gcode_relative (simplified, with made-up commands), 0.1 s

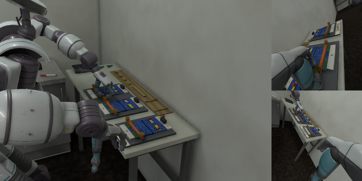R 297 -532 195, 0 0 -100, 83 56 0, 119, tips 21 -14 152, 30 130 154, 6 130 155. L 544 221 44, 1 3 -100, -65 76 2, 16, tips 24 -33 134, 26 -84 135, 9 -54 93. Base. Camera 41 -1286 824, 39 82 -42, 91 -42 2

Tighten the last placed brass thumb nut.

T2 G91 G1 X-0.7 Y1.6 Z0.1 A1.0 B-0.5 C1.6 S16.0
